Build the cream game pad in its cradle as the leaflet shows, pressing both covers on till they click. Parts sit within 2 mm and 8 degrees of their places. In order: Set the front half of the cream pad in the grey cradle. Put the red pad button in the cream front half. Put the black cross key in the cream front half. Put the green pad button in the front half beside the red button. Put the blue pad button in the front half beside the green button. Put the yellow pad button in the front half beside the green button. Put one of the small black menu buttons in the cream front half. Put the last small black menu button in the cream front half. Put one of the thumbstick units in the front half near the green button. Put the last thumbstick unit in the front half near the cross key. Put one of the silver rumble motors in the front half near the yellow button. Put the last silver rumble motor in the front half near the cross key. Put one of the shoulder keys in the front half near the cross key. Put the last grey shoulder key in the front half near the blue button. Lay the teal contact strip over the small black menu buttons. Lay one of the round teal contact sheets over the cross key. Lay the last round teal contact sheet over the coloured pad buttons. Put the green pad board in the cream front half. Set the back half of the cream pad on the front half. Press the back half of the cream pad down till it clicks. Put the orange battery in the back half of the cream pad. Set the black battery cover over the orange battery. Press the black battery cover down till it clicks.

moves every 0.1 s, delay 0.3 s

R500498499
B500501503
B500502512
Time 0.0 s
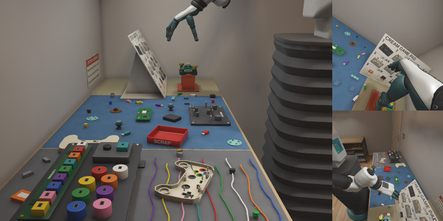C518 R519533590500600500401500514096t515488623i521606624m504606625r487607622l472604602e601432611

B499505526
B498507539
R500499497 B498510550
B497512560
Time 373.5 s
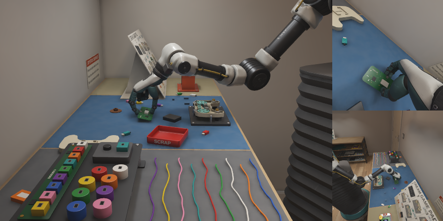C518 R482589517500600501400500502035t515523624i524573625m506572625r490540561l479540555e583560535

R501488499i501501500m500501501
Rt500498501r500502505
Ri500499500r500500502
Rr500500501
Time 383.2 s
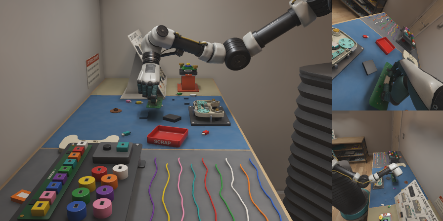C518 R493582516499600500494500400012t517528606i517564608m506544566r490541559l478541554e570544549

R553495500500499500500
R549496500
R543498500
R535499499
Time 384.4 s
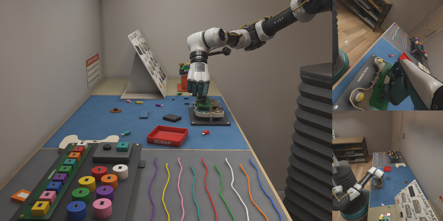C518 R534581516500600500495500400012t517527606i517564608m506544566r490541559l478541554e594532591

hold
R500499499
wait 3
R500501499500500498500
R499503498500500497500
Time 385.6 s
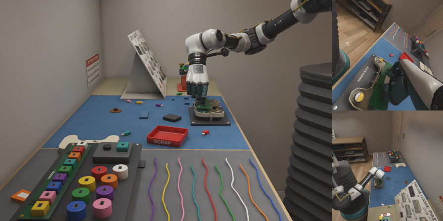C518 R533583516502600500495500400012t517527606i517564608m506544566r490541559l478541554e594536588

R502503499
R502504499
R501503499
hold
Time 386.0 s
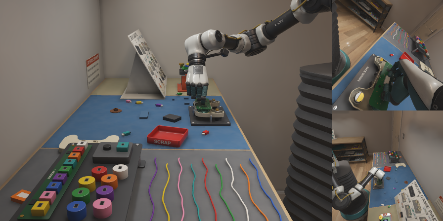C518 R533583516503600500495500400012t517527606i517564608m506544566r490541559l478541554e594537588

hold
hold
Ri501498499
Rt499500500i500499500
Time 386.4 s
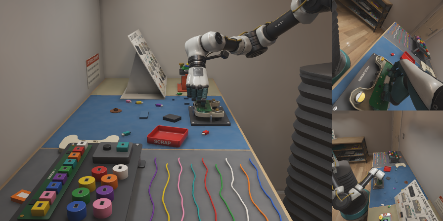C518 R534585516503600500495500400012t517527606i518564608m506544566r490541559l478541554e595538587

Rt500498500i500502500
Rt500497500i500503500
Rt500497500i500503500
Rt500499500i499503500m500500502r500500501l500499501
Rm500499504r500499504
Rt500501500i500501500m500499505r500499505l500500503
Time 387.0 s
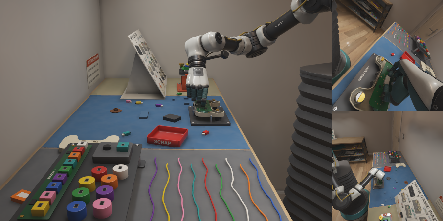C518 R534585516503600500495500400015t517525606i518567608m506544566r490541559l478541554e595538587

Rm500500504
Rl500500502
Rm500500501
R500498499l500499501
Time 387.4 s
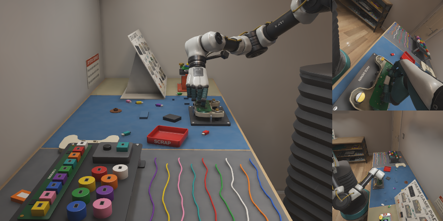C518 R534585516503600500495500400016t517525606i517569608m506543571r490540563l478540556e595538587

R500491499
R501483499m500500501r500500501
R501480499l501500501
R501484500m500500501r500500501
R501489499m500500501l500500501
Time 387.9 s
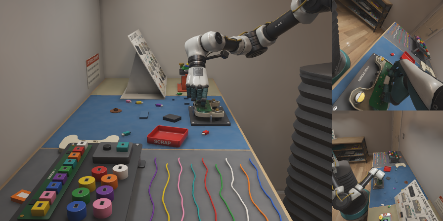C518 R534584516503600500495500400016t517525606i517569608m506544572r490540564l478540557e595538587

R500493499r500500501l500500501
R500496499
hold
hold
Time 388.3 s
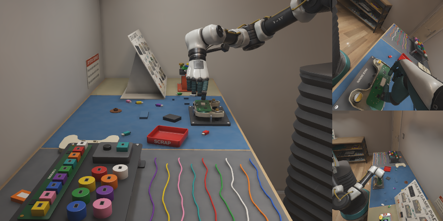C518 R534578516503600500495500400016t517525606i517569608m506544573r490540565l479540558e593531590

hold
Rt500499501i500501502m500500501
Rt501494509i499508510m499501512
Rt500481517i501522517m499513534
Rt500470516i502528514m499543547
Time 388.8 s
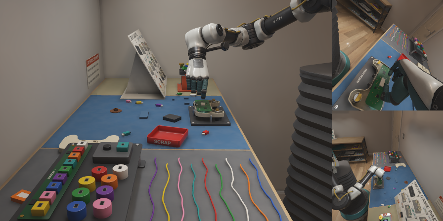C518 R534578516503600500495500400016t517525606i517569608m506544574r490540566l479540559e592530590

Rt500471508i504525505m501557537
Rt498481500i505513499m501543516
Ri505506499m501526502
hold
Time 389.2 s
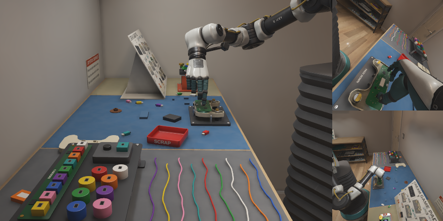C518 R534578516503600500495500400066t517501625i518596626m505568618r490540566l479540559e592530590

hold
B502500503
B510501512
B520503525
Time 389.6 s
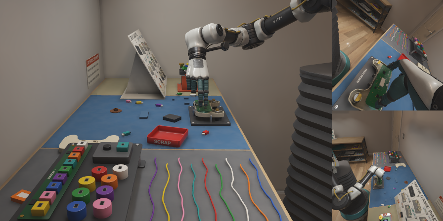C518 R534578516503600500495500400096t516488623i524605625m506605626r490540566l479540559e592530590

B531505538
B539507548
B545509556
B548509560
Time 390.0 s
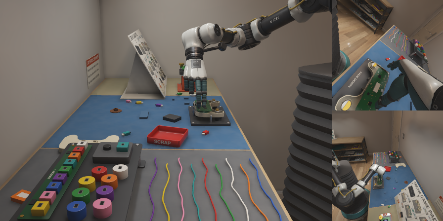C518 R531577511502600500498500400096t515488623i524606624m506606626r490540566l479540559e586530586

B547509559
B544508556
B539507550
B532506541
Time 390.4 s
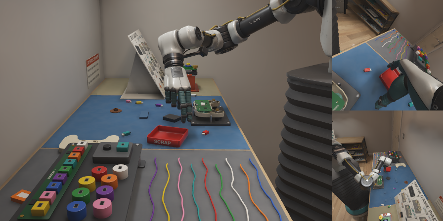C518 R513578473503600501516500401096t515488623i524606624m506606626r490540566l479540559e559531562

B522504528
B512502514
hold
hold
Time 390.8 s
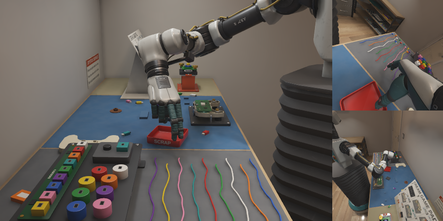C518 R504578444503600501529500404096t515488623i524606624m506606626r490540566l479540559e536530537

hold
hold
hold
hold
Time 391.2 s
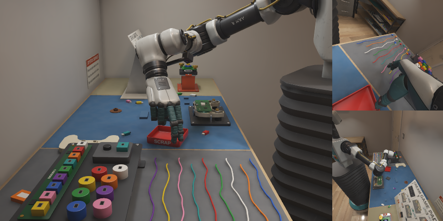C518 R504578442503600501530500405096t515488623i524606624m506606626r490540566l479540559e533529532

hold
hold
R490499501500501500500
R477499501500503500500
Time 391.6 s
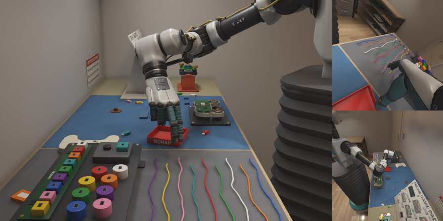C518 R504578441503600501530500405096t515488623i524606624m506606626r490540566l479540559e533530532

R461500502500506501500
R451501502500508501500
R445501503500510501500
R444501503500511501500
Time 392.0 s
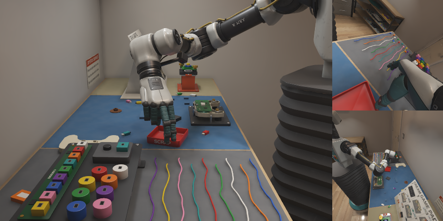C518 R500578442503600501529500404096t515488623i524606624m506606626r490540566l479540559e533532530

R443500504500511502500
R443500504500511502500
R445501504500511502500
R450503504500509502500
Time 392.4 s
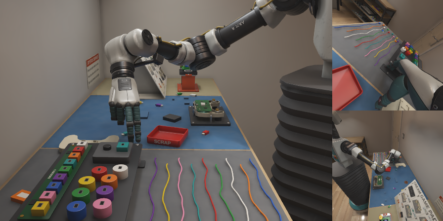C518 R477579443502600500515500401096t515488623i524606624m506606626r490540566l479540559e530538519

R458505503500507502500
R467507502500505502500t500505501i500492501m500494500
R481508501501503501500t500511501i500485501m500488500
R491508501t500514501m500489500
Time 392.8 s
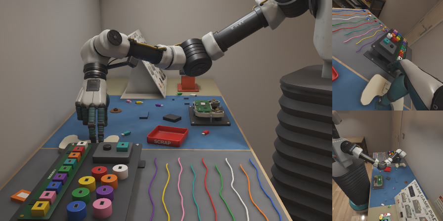C518 R456580445501600500502499400096t515488623i524606624m506606626r490540566l479540559e525540503

R498505501t499506500i500496500m500490500
Rt499505500i500498500m500495500
Rt500504500i500497500m500499500
Rt501517500i499490500m500494499r500500498l500500499
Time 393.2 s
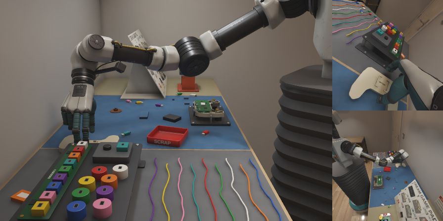C518 R448584445501600500498500400078t516500625i524591625m506595626r490540566l479540559e522537492

Rt500507500i500497500m500496499r500500499l500499500
Rt500497500i500503500m501500500r499500500l500499501
Rr500500501
Ri500503500r500500501
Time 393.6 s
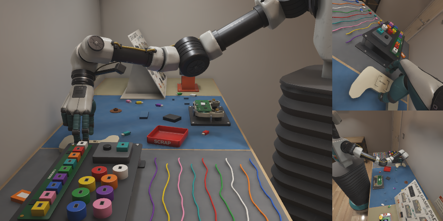C518 R448584445500600500498500400062t515511625i523585625m506589625r490540565l479540559e522537492

hold
R503498501
hold
hold
hold
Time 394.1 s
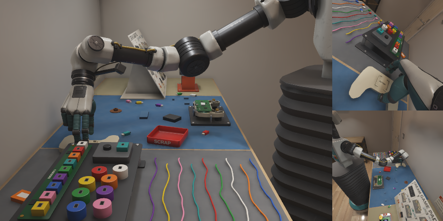C518 R448584445500600500498500400071t515504625i524590625m507590625r490540566l478539560e522537492

R501503501
R501508502500501500500
R502511501
R502509501
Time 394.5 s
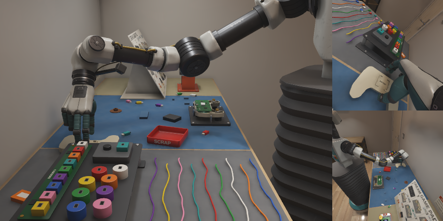C518 R448585446500600500498500400071t515504625i524590625m507590625r490540566l478539560e522538493

R502506500
R502503500500500501500
R502501500
R502501501t500505500i500495500m500494500
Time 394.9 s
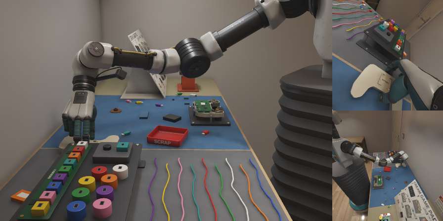C518 R448589446500600500497500400071t515504625i524590625m507590625r490540566l478539560e522538492

Rt500511500i500488500m500488500
Rt500511500m500488500
Rt500510500i500488500m500488500
Rt500503500i500499500m499499500
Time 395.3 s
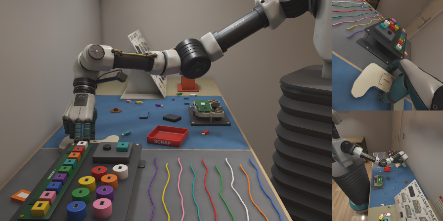C518 R448590446500600500497500400066t515506625i524587626m507587625r490540566l478539560e523539492

Rt501514498i499496499m499496498r500500498l501501498
Rt502525496i499492499m499492497r500500497
Rt502526495i499489498m500489497l501501497
Rt501526495i499485498m500485497r500500497
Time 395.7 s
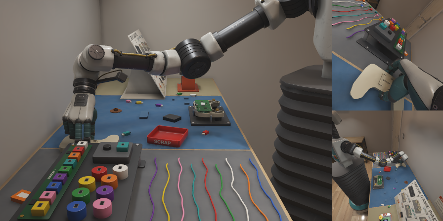C518 R448590446500600500497500400054t515511625i524580626m506580626r490540566l478539560e523539492

Ri499484498r500500497l500500498
R502497500r500500497l500500498
R502495500t501526495r500500497l500500498
R502491500
R503483500500503500500r500501497l500501498
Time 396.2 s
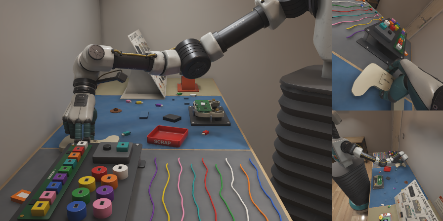C518 R448591446500600500497500400050t515514624i523579625m506579625r490540562l479540556e523539492

R507475500500506500500
R516473499500511500500
R525475498500515500500r499501498l500501498
R531479497500517500500
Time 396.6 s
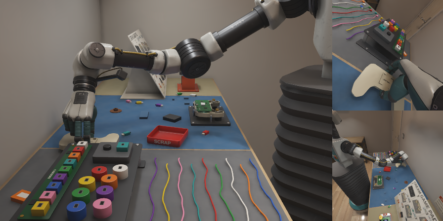C518 R448588446500600500496500400050t515514624i524579625m506579625r490540559l479540554e523539493

R536482496500521500500
R542487494500526500500r500502499
R548491493499529500500
R551493492499531500500
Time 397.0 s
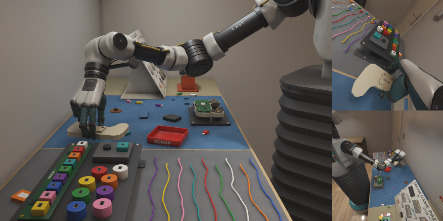C518 R454580445500600501482501402050t515514624i524579625m506579625r490541557l478541552e527541508

R551493492499531500500
R551494491499531499500
R550493492499530499500
R545494493500525499500
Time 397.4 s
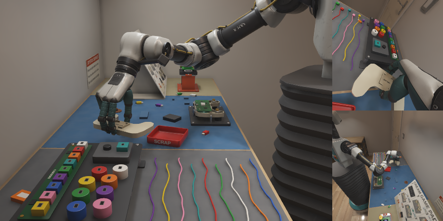C518 R473576443499600501445500416050t515514624i524579625m506579625r490543556l478542551e535539526

R539494494501519500500
R529496495501512500500
R520497496501507499500
R511499498501503499500
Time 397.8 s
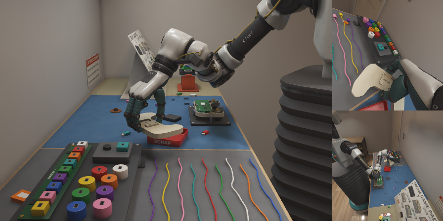C518 R492573440499600499418499443050t515514624i524579625m507579625r490543556l478542551e549556519

R506499499
hold
R502498499
hold
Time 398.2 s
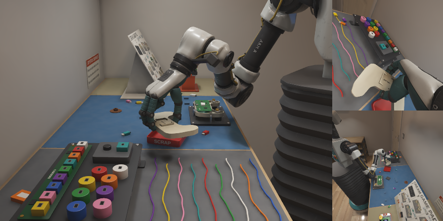C518 R500573439500600500411500454050t515514624i524579625m507579625r490543556l478542551e560567506

hold
hold
hold
hold
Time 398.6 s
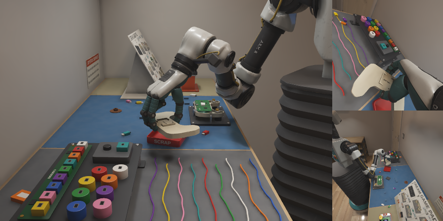C518 R501573439500600500411500454050t515514624i524579625m507579625r490543556l478542551e561568505

R500499498
hold
hold
R501499499
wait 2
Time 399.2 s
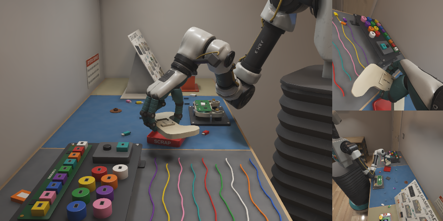C518 R500573439500600500411500454050t515514624i524579625m507579625r490543556l478542551e561568505

B499500497
B495501486
B489503471
B482505456
B477507444
B473509433
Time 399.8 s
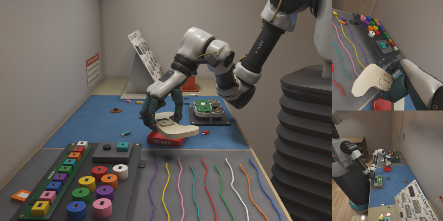C518 R500573441500600501411500455050t515514624i524579625m507579625r490543556l478542551e562568506

B472510427
B471510424
B471509424
B472509429
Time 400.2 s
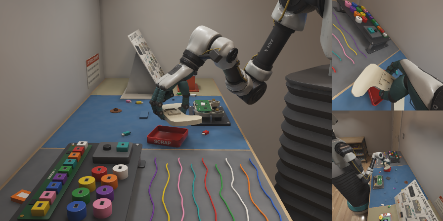C518 R507573466500600500405500469050t515514624i524579625m507579625r490543556l478542551e578568520

B475508435
B479507446
B484505458
B489503473
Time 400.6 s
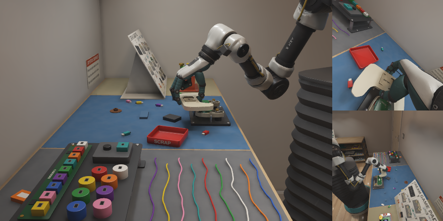C518 R522573498500600500400500490050t515514624i524579625m507579625r490543556l478542551e603568536

B495501488
hold
hold
hold
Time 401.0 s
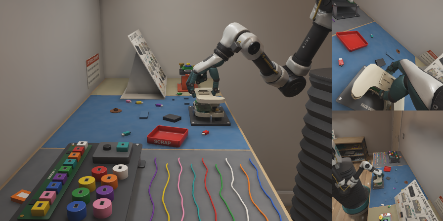C518 R535573514500600500400500503050t515514624i524579625m507579625r490543556l478542551e619568542

hold
hold
hold
hold
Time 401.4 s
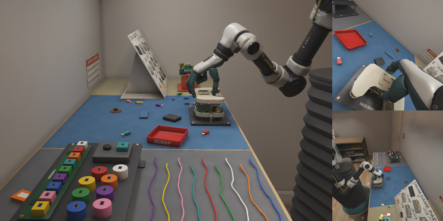C518 R534573515500600500400500503050t515514624i524579625m507579625r490543556l478542551e620568543

hold
R500503500
R499506500500499500500
R499508500
R500506500
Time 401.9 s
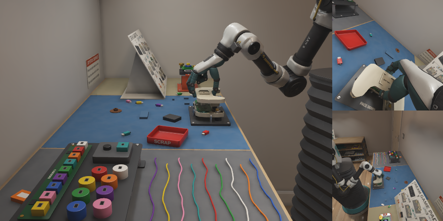C518 R535573515500600500400500503050t515514624i524579625m507579625r490543556l478542551e620568542

hold
R501501499
hold
hold
